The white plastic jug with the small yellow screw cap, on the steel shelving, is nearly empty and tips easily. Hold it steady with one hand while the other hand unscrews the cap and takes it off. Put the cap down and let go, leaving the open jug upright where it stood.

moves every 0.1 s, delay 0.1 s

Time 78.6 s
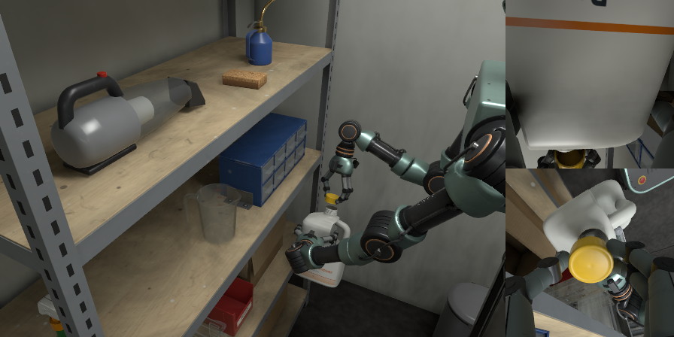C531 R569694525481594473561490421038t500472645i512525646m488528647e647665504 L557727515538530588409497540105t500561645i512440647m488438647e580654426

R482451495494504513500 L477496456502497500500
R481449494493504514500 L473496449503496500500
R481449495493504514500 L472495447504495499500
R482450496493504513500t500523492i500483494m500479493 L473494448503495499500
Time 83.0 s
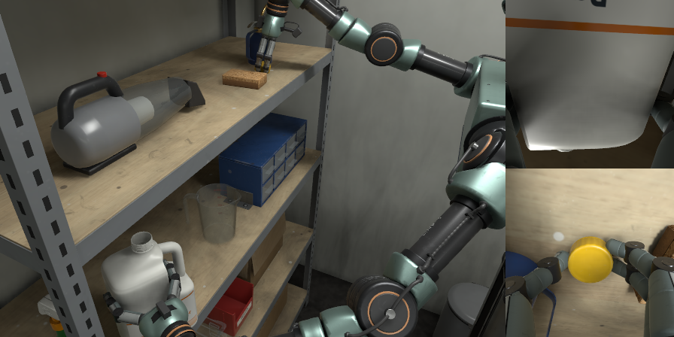C531 R509585537480598505477501403038t500472645i512524646m488528646e590565519 L442653390437499578422500437106t500561645i512439647m488438647e554632359

hold
R504500500
R504502500
R504503500499500500500
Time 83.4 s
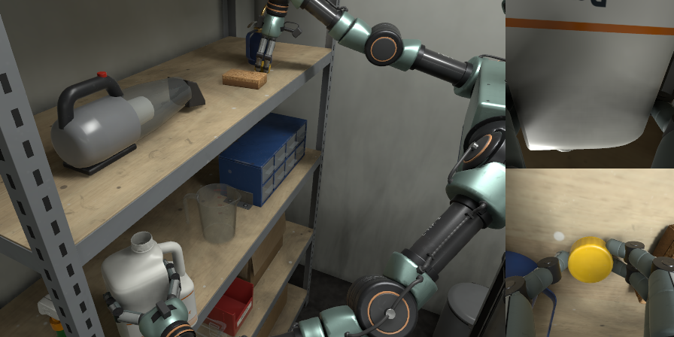C531 R509585537480598505477501403038t500472645i512524646m488528646e590566519 L442653390438499578422500438106t500561645i512439647m488438647e554632359

R504503500
R505503501
R504500500 L503497501
R504499500t500525491i500483494m500478493
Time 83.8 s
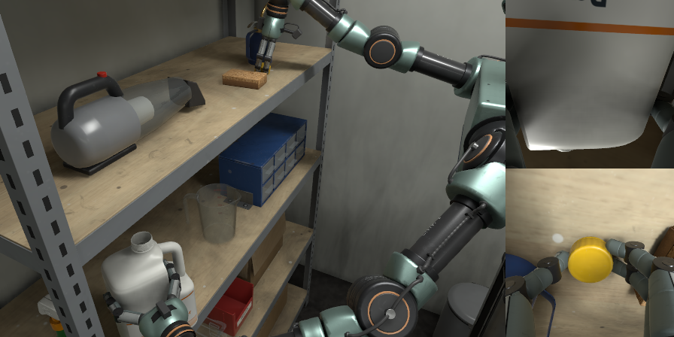C531 R509586537480598505477500403038t500472645i512524646m488528646e590567519 L442653390438499578422500438106t500561645i512439647m488438647e554632359

hold
hold
hold
hold
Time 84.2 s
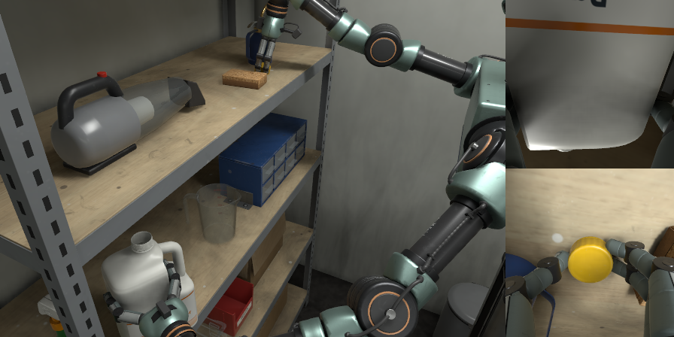C531 R509586537480598504477500403037t500472645i512524646m488528646e590566519 L442653390438499578422500438106t500561645i512439647m488438647e555632359

Rt500524492i500484495m500479494 Lt500468501i500529501m500527501
R505500501500500500500t500512497i500492498m500490498 L503498501t500484502i500514502m500513502
Rt500499500i500500501m500500501 Lt500501500i500499500m500499500
R504501501t500498500i500501500m500501500 Lt500501500i500498500m500498500
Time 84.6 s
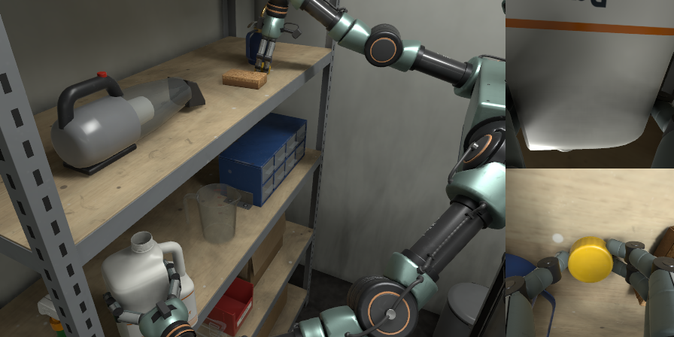C531 R509585537480598505477500403039t500471645i512525646m488529647e590566519 L442653390438499578422500438108t500562645i512438647m488437647e555632359

Rt500497500i500502500m500502500 L503497500t500502500i500498500m500498500
R504500500t500497500i500504499m500503499 L507497495t500503500i500497500m500497500
R504496500t500492500i500511500m500508499 L512498489t500509500i500492500m500492500
R504483499501500503500t500494500m500507500 L519499480t500508501i500490500m500492500
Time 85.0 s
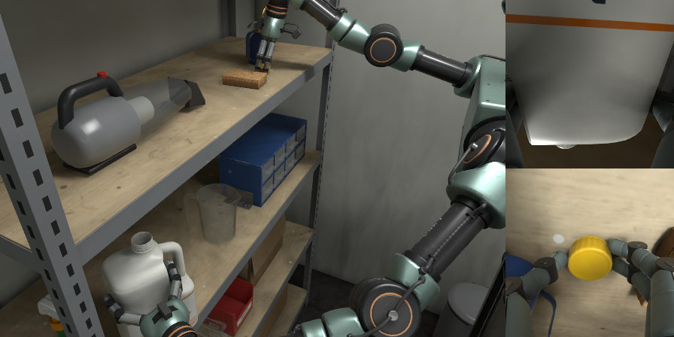C531 R509586537481598504477500403046t500467645i512528646m488531647e590566519 L443653389438499578422500438115t500566645i512435647m488433646e555632358

R504471497501499508500 L524498473499500501500t500507500
R499476494498496513500m500501500 L527492474497503505500t500504500
R493488493495493517500 L527485478494507509500
R493496496493491519500 L526477485492509511500
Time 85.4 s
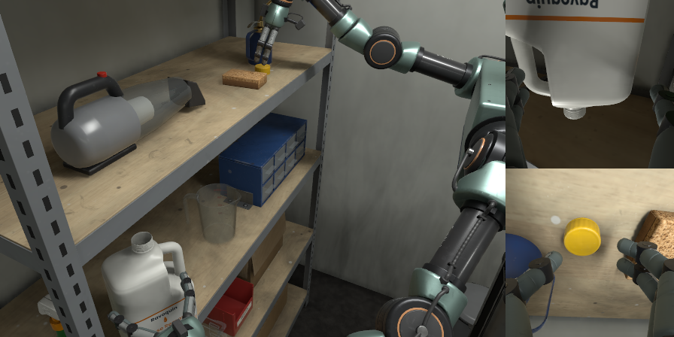C531 R508577535467594502481496402058t500462645i512536646m488537647e590567519 L452652378440499580420495440126t500575645i512426646m488426646e563631347

R496498499492490519500 L526471491491510511500
R505499499493489520500 L526468494490511511500
R514499498494489520500 L524469494491511510500
R524500495495488520500 L518478496494508507500
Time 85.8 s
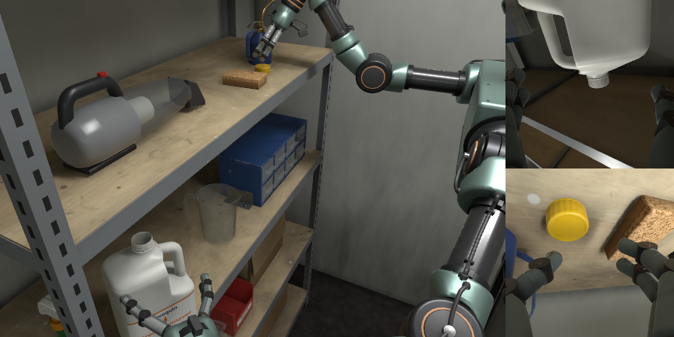C531 R507576533440578484502482402058t500462645i512537646m488536647e589592526 L464639374454503589414472457126t500575645i512426646m488426646e568619334

R531500493496487520500 L509490499
R538501488498487519500
R544501484499488518500
R544502481499489515500
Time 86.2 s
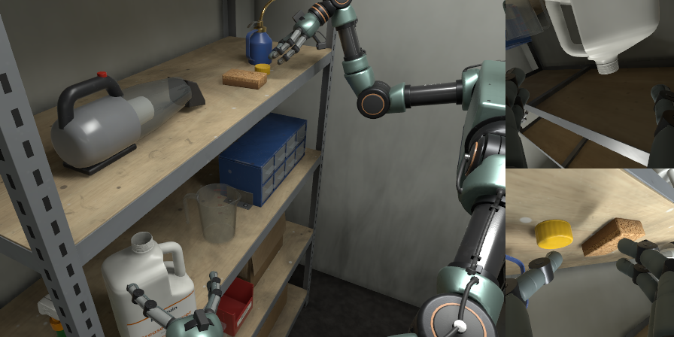C531 R522576528424558470525482405058t500462645i512537646m488536647e596614531 L465637373457504590414469460126t500575645i512426646m488426646e568617333

R538502481500491511500 L503498500
R524501487500494506500
R510500495
hold
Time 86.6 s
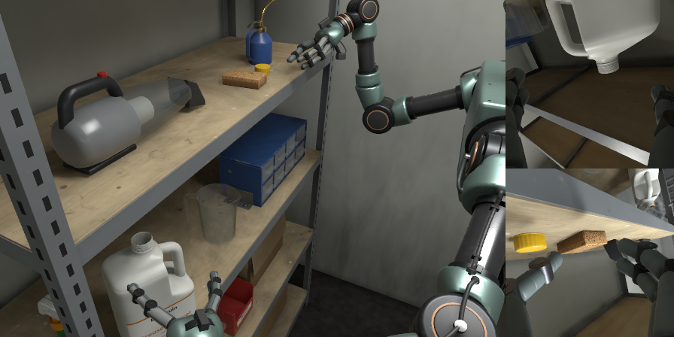C531 R532577522421549463535486407058t500462645i512537646m488536647e601623532 L466636373457504590414469460126t500575645i512426646m488426646e568617333

hold
hold
hold
R503498501
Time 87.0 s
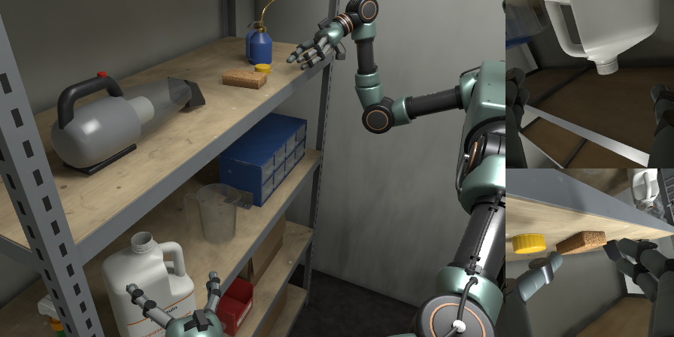C531 R532577522422550462535485408058t500462645i512537646m488536647e601623533 L465637373457504590414469460126t500575645i512426646m488426646e568617333

R503498502 L505497501
R503499502 L505497502
hold
hold
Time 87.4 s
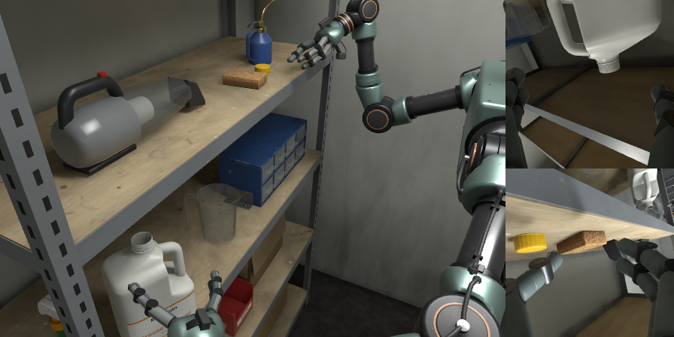C531 R532577523422550462535485407058t500462645i512537646m488536647e601623533 L466636373457504590414469460126t500575645i512426646m488426646e569616332

hold
hold
hold
hold
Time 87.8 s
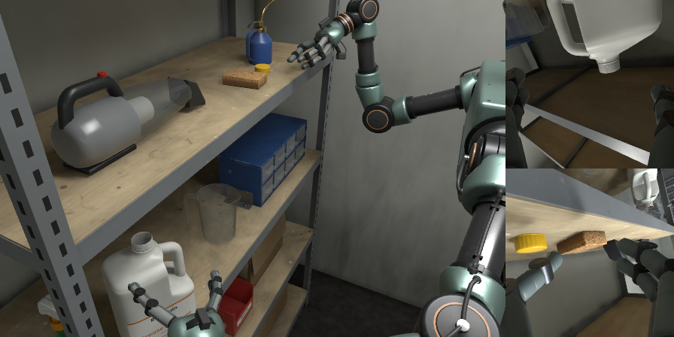C531 R532577523422550462535485407058t500462645i512537646m488536647e601623533 L466636374457504590414469460126t500575645i512426646m488426646e569616332

hold
hold
hold
